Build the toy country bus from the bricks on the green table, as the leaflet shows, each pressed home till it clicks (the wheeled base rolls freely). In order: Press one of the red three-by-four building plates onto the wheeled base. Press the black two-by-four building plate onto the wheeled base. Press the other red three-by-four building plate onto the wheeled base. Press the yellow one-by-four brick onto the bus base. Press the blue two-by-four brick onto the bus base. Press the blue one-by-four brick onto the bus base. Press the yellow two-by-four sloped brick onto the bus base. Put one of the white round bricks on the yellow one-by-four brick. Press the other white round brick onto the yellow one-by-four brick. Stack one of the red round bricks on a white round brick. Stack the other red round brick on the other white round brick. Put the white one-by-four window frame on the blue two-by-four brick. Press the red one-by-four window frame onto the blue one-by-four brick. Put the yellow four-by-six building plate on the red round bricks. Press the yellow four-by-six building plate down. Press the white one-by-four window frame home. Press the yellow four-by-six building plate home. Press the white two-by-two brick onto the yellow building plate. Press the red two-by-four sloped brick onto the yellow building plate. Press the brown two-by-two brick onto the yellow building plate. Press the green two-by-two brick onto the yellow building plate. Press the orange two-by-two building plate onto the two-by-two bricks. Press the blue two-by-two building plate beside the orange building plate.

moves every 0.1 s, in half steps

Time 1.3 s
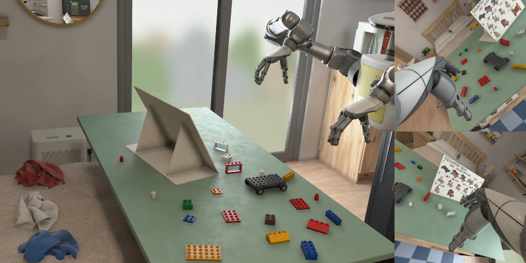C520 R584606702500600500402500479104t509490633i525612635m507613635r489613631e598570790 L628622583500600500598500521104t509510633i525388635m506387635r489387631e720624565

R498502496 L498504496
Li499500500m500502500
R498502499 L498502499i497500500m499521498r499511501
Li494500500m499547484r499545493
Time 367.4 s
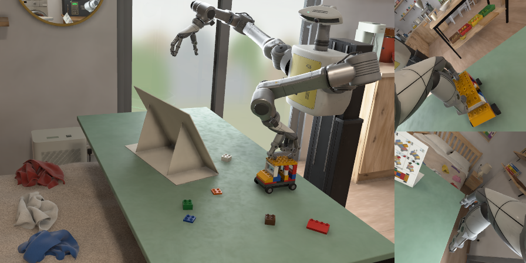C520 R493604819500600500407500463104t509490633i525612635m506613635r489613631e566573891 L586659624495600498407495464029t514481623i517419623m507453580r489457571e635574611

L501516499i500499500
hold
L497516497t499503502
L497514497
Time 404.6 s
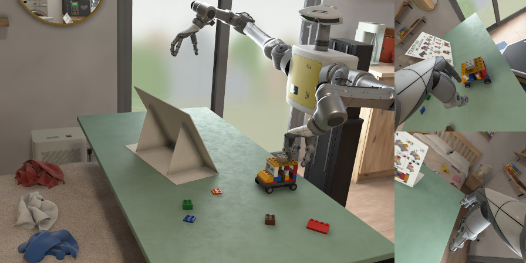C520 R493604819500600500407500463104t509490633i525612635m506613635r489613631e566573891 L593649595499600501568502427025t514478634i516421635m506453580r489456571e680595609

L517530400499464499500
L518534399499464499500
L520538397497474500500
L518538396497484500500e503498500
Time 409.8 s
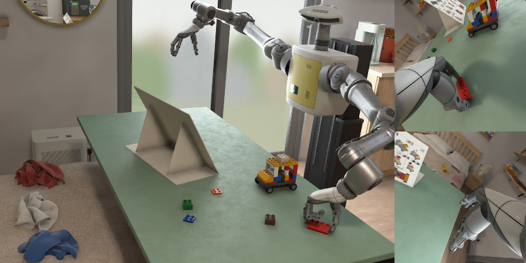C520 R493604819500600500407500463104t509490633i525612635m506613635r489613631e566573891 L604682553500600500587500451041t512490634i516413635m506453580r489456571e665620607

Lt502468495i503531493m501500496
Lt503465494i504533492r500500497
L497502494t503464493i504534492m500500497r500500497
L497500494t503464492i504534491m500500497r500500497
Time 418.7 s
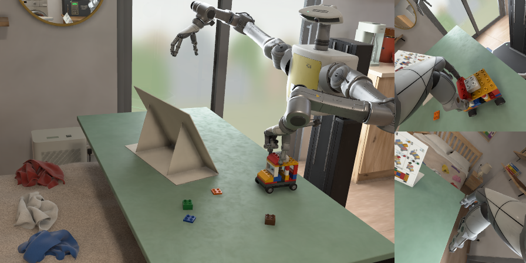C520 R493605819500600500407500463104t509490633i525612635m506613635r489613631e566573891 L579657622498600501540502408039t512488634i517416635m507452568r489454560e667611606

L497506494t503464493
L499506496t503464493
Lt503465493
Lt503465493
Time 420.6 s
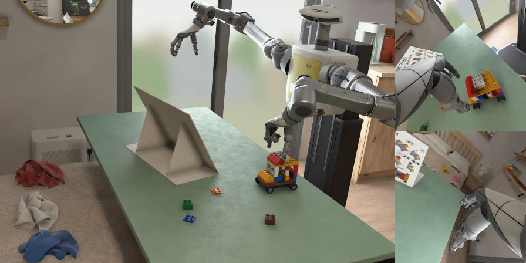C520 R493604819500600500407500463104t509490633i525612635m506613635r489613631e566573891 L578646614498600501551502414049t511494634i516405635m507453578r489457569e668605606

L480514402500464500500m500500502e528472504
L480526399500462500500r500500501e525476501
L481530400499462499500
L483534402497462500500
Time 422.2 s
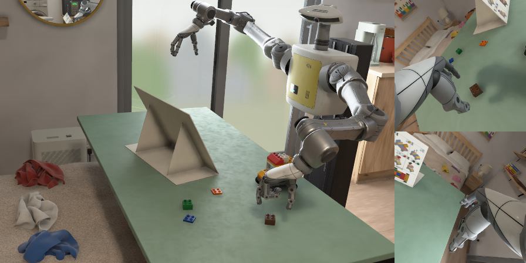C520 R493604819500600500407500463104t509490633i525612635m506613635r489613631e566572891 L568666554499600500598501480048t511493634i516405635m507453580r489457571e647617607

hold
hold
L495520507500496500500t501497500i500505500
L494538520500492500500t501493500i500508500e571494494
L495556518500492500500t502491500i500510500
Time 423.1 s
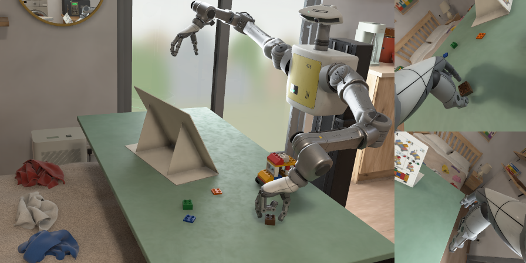C520 R493604819500600500407500463104t509490633i525612635m506613635r489613631e566573891 L567680558500600500599500486029t513481634i516418635m507453580r489457571e652623608

Lt500499500
Lt501497500
Lt500496499i500505499
Lt500499500i499500500
Li500499500
hold
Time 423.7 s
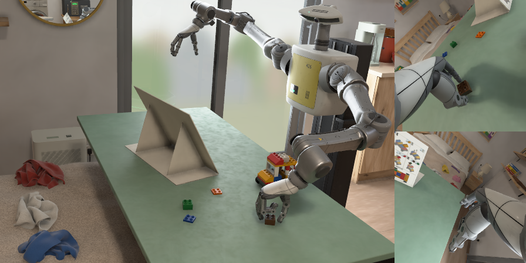C520 R493604819500600500407500463104t509490633i525612635m506613635r489613631e566573891 L567681558500600500599500486026t514479634i516420635m507453580r489457571e652624608

hold
Lt501497500i500503500
Lt501495500
Lt501495500i500503500
Lt501496500i500504500
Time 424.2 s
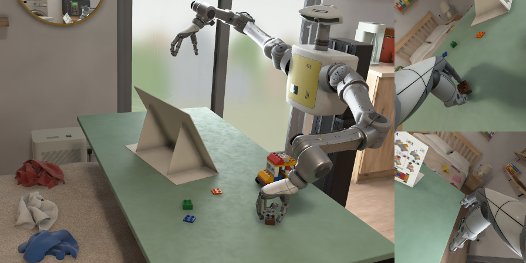C520 R493604819500600500407500463104t509490633i525612635m506613635r489613631e566573891 L567681558500600500599500486020t514474634i516424635m507453580r489457571e652624608

Lt501496500
Lt501496500i500503500
Lt501496500i500503500
Lt500496499i500504499
Lt501484495i502517495m500500498r500499498
Lt502472490i504528490m500500496r500500497
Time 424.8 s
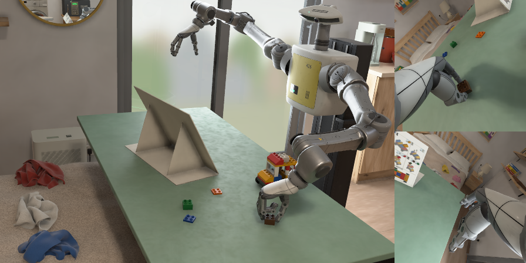C520 R493604819500600500407500463104t509490633i525612635m506613635r489613631e566573891 L567681558500600500599500486014t515470634i516427635m507453579r489456571e652624608

Lt503469488i505531488r500500497
L497500494t503469488m500500497r500500497
L497496494t503469488i506531488m500500497r500500497
L496492496t503469488m500500497r500500497
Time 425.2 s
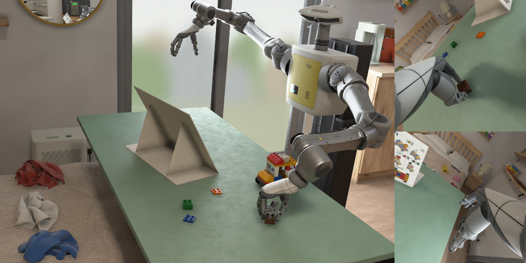C520 R493604819500600500407500463104t509490633i525612635m506613635r489613631e566573891 L567680558500600500599500486012t515469634i516428635m507453575r489456567e652623608

L496486496t503469488m500500497r500499497
L497480494t503469488m500500497r500499497
L499480496t503469488m500500497r500499497
L497482497t503469488m500499497
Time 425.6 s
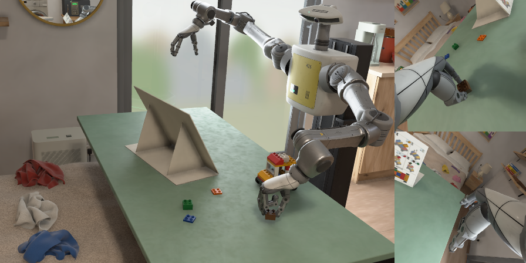C520 R493604819500600500407500463104t509490633i525612635m506613635r489613631e566573891 L568676558500600500599500486012t515469634i516428635m507453570r489455562e652621607

L496488496t503469488r500499498
Lt502469488m500499498
Lt502469488r500499499
Lt502469488
Lt502469488
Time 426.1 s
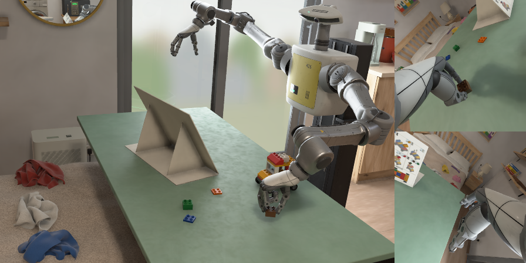C520 R493604819500600500407500463104t509490633i525612635m506613635r489613631e566573891 L567674558500600500599500486013t515469634i516428635m507452568r489454560e653620607

L499492496t502469488
L499472499500502500500t502469488
L504458516500510500500t502469488
L514456544501522499500t502469488
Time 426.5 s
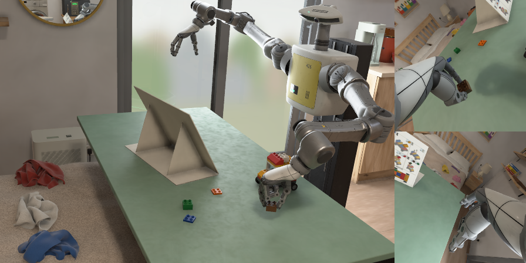C520 R493604819500600500407500463104t509490633i525612635m506613635r489613631e566573891 L568668560500600500598500483013t515469634i516428635m507452567r489454560e654618607

L523460566501532499500t502469488
L527462576501536499500t502469488e585440500
L527464579503536500500t502469488
L527466582503536500500t502469488
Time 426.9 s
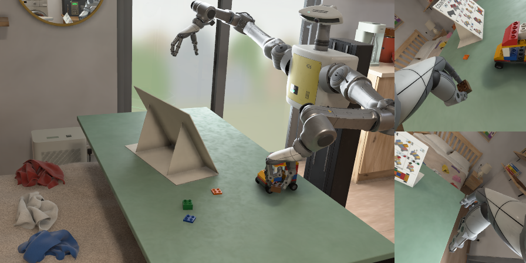C520 R493604819500600500407500463104t509490633i525612635m506613635r489613631e566573891 L573660573500600499593500463013t515469634i516428635m507452567r489454560e665610606

L527466582503538500500t502469488
L527466582503538500500t502469488
L527468582504538499500t502469488
L525468583504538499500t501469488
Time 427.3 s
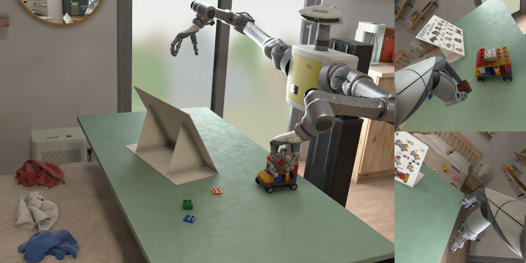C520 R493604819500600500407500463104t509490633i525612635m506613635r489613631e566573891 L580651594499600499577500437013t515469634i516428635m507452567r489454560e673604607

L525470583504536499500t501469488
L525472583503536500500t501469488e552420518
L525476583503538500500t501469488
L525478583504538499500t501469488
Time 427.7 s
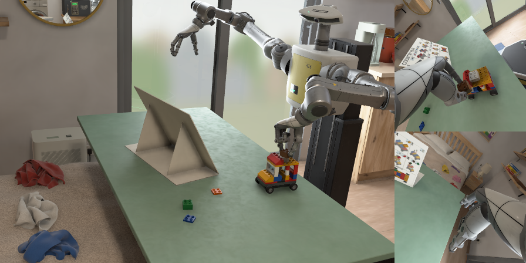C520 R493604819500600500407500463104t509490633i525612635m506613635r489613631e566573891 L586644612498600499558500418013t515469634i516428635m507452567r489454560e677596608

L524490582503534497500t501469488
L521506576503532497500t501469488
L516522556504526499500t501469488
L506532527504518499500t501469488
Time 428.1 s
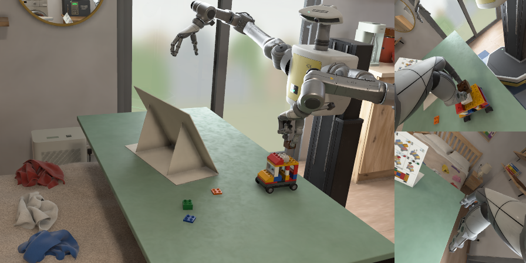C520 R493605819500600500407500463104t509490633i525612635m506613635r489613631e566573891 L592644628499600500537500407013t515469634i516428635m507452567r489454560e679595609

L498530507503510500500t501469488
Lt501469488
L496506496t501469488
Lt501469488
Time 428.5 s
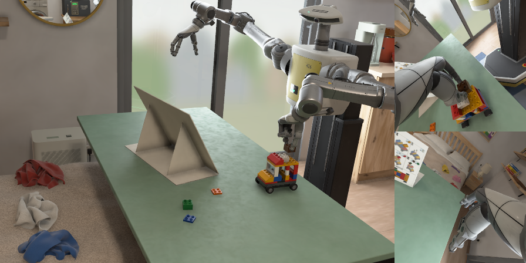C520 R493604819500600500407500463104t509490633i525612635m506613635r489613631e566573891 L592648629499600501533501406013t515469634i516428635m507452567r489454560e678597608

Lt501469488
Lt501469488
Lt501469488
Lt501469488
Lt501469488
Lt501469488
Lt501469488
Lt501469488
Lt501469488
Lt501469488
Lt500469488
L494508497t500469488
L497516497501498501500t500469488
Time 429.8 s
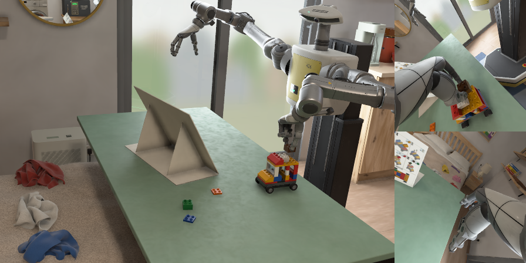C520 R493604819500600500407500463104t509490633i525612635m506613635r489613631e566573891 L592648629499600501533501406013t515469634i516428635m507452567r489454560e678597608

L499520496t500469488
L497520497t500469488
L493518495t500469488
L490518493t500469488
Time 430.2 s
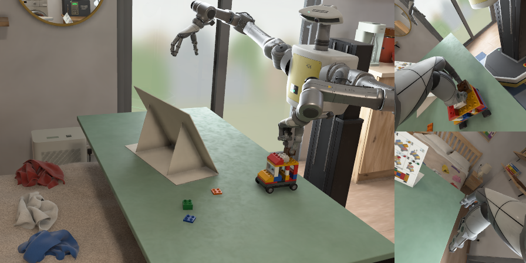C520 R493604819500600500407500463104t509490633i525612635m506613635r489613631e566573891 L593652630499600501534502406013t515469634i516428635m507452567r489454560e679598608

L490518493t500469488
L493514495t500469488
L494510497t500469488
L496508496t500469488
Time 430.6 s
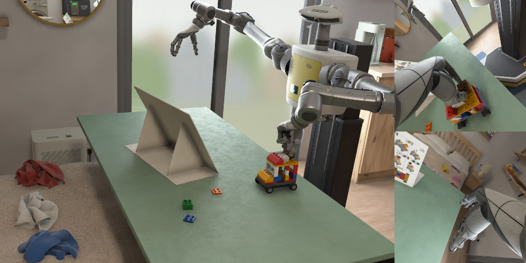C520 R493604819500600500407500463104t509490633i525612635m506613635r489613631e566573891 L592654629499600501534502406013t515469634i516428635m507452567r489454560e678600608

Lt500469488
L496504493t500469488
Lt500469488i505532487
L494504497t500469488
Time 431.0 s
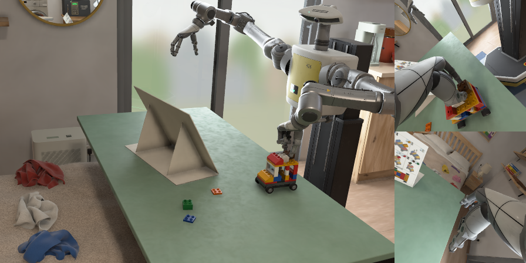C520 R493604819500600500407500463104t509490633i525612635m506613635r489613631e566573891 L592654629499600501534502406013t515469634i517428635m507452567r489454560e679600608

L494506500t500469488i503531487
L494506500t500469488i499530487
Lt501469488
L496508496t501469488
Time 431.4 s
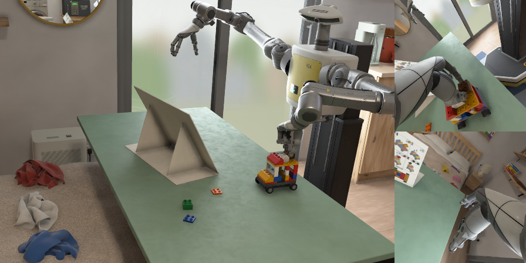C520 R493604819500600500407500463104t509490633i525612635m506613635r489613631e566573891 L592654630499600501534501406013t515469634i522428635m507452567r489454560e679600608

L496510493t501469488
L495514494t501469488
L496520496t502469488i499531487
L496526496t502469488
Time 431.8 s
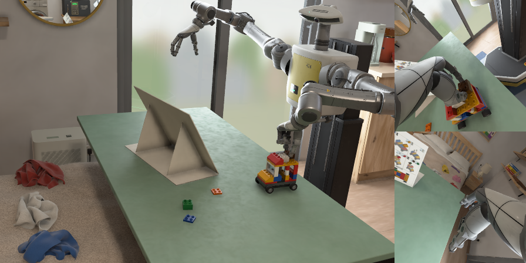C520 R493604819500600500407500463104t509490633i525612635m506613635r489613631e566573891 L592655630499600501534502406013t515469634i523429635m507452567r489454560e678601608

L497530494t503469488i498530488
L497534494t503469488
L495534494t503469488i492527488
Lt503470488i485523490
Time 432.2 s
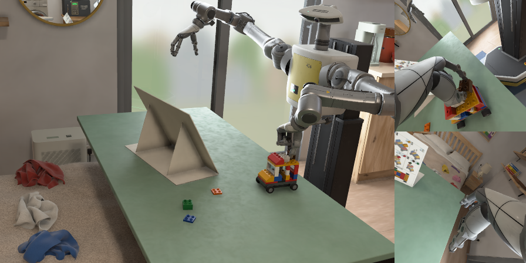C520 R493605820500600500407500463104t509490633i525612635m506613635r489613631e566573891 L592656630499600501534501406010t516468633i535432634m507452567r489454560e678602608

Lt503469489i491527489
Lt503469488i504531488
Lt503469488
Lt503469488
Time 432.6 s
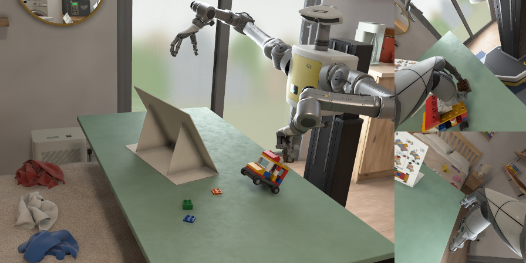C520 R493605819500600500407500463104t509490633i525612635m506613635r489613631e566573891 L592660629499600501534502406012t516468633i524428635m507452567r489454560e678603608

L499496499t504469488
L497494497t504469488
L494494497t505469488
L493496495
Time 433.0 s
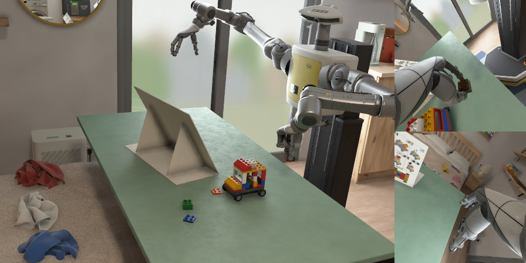C520 R493604819500600500407500463104t509490633i525612635m506613635r489613631e566573891 L592658630499600501534501406012t516468633i526429635m507452567r489454560e679602608

hold
hold
Lt508469488i496532487
Lt508469487i496532486
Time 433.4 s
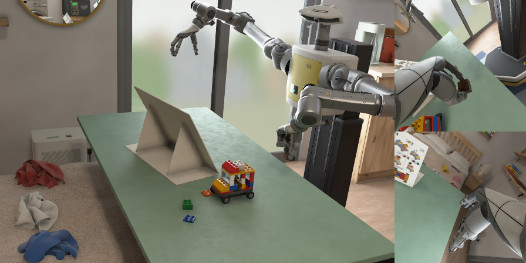C520 R493604819500600500407500463104t509490633i525612635m506613635r489613631e566573891 L592657630499600501534502406012t516468633i525428635m507452567r489454560e678602608

Lt509468488i500531487
Lt509468488i505530489
Lt509468488
L496506496t509468487
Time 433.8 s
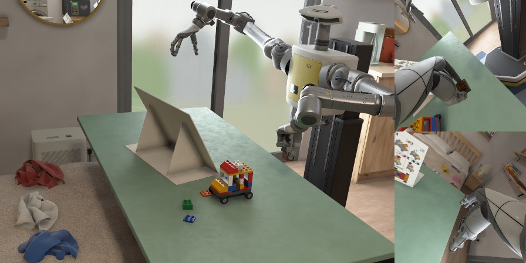C520 R493604819500600500407500463104t509490633i525612635m506613635r489613631e566573891 L592657629499600501534502406013t516468634i516427635m507452567r489454560e678602608

L496512496t509469487i506531488
L496512496t509469488
Lt509469488
Lt509470488i496534485
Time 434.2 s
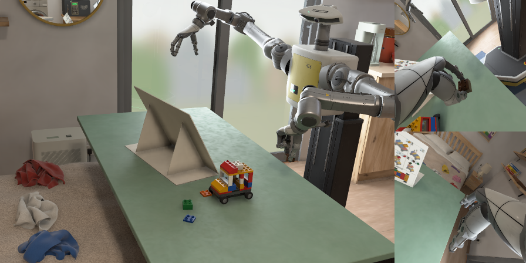C520 R493604819500600500407500463104t509490633i525612635m506613635r489613631e566573891 L592659629499600501534502406011t516467633i528428636m507452567r489454560e679603608

Lt510470488i495534484
Lt510470488i496534485
Lt511469487i502532487
Lt511469487i505530488
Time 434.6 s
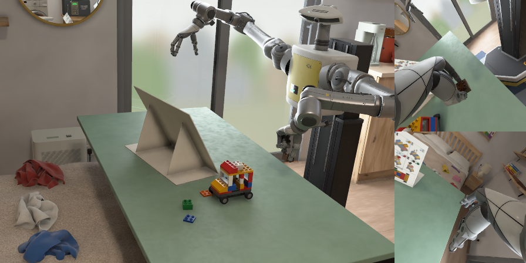C520 R493604819500600500407500463104t509490633i525612635m506613635r489613631e566573891 L592659629499600501534502406012t516468633i520427636m507452567r489454560e679603608

L483496491500496500500t511469487i502532487
L464486482501492499500t512469488
L443474471501488499500t512469487i506531488
L428464460501484499500t512469487
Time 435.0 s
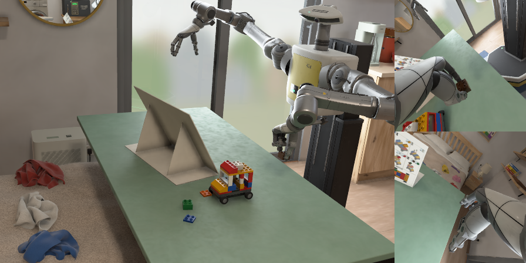C520 R493604819500600500407500463104t509490633i525612635m506613635r489613631e566573891 L586655627500600502538502408012t516468633i521427636m507452567r489454560e673606607

L417462454502480496500t512469487i502533486
L413466453500480497500t512470488i494535484e459494494
L410476453501480499500t513470487i499534485e456498497
L407488453501480499500t513469487i505530489e450504500
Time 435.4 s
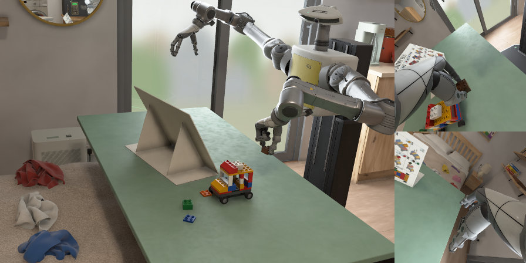C520 R493605819500600500407500463104t509490633i525612635m506613635r489613631e566573891 L569648618502600504551502414012t516468633i517427635m507452567r489454560e657611606

L407498450501480499500t513469487e449502501
L408504451500480500500t513469487
L425506460500484500500t513469487
L446510471t513469487i506531488
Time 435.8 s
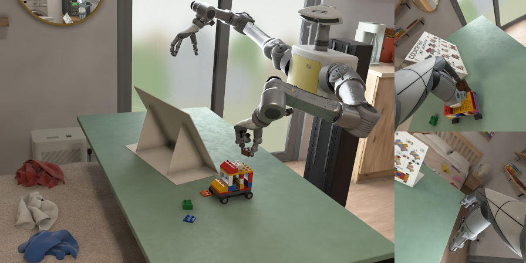C520 R493605819500600500407500463104t509490633i525612635m506613635r489613631e566573891 L551647609504600506562503421012t516468633i516427635m507452567r489454560e638615608

L471512480497496503500t513469487
L488508490t513470487
Lt513470488i499534485
Lt514470488i498535484
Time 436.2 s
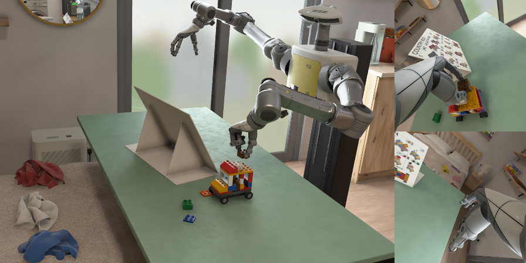C520 R493604819500600500407500463104t509490633i525612635m506613635r489613631e566573891 L548648607502600505563502422012t516467633i522427636m507452567r489454560e635616608

Lt514470487i500534485
Lt514469487i505530489
Lt514469487
Lt514469487
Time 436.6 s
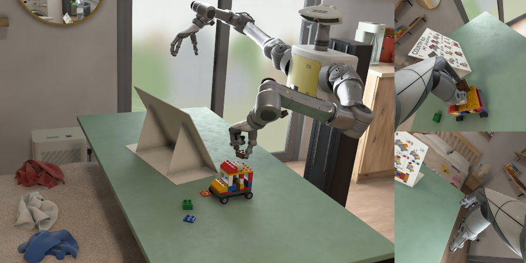C520 R493604819500600500407500463104t509490633i525612635m506613635r489613631e566573891 L547648607502600505563502422012t516468633i516427635m507452567r489454560e635616608

Lt515469487
Lt515469487
Lt515469487
Lt514469487
Lt514469487
Lt514469487
Lt514469487
L495502494t514469487
Lt514470487
Lt514470487
Lt514470487
